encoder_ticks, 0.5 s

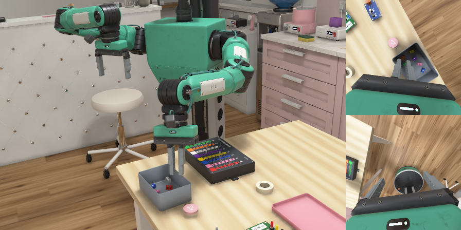R joints 113 16 -91 85 -69 97 -110, 578 -1 1046, 0 0 -100, 0 -100 0, 110. L joints 86 26 -67 35 62 -86 19, 859 414 891, 25 11 -96, 23 -97 -5, 14. Torso joints 497. Camera 1659 914 1414, -79 -50 -36, -51 86 -6
3330,2229,1009,3015,1266,3148,798,110,3031,2348,1287,2446,2756,1074,2264,14,497

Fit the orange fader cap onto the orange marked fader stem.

3330,2229,1009,3015,1266,3148,798,110,2996,2341,1311,2415,2772,1121,2221,14,497
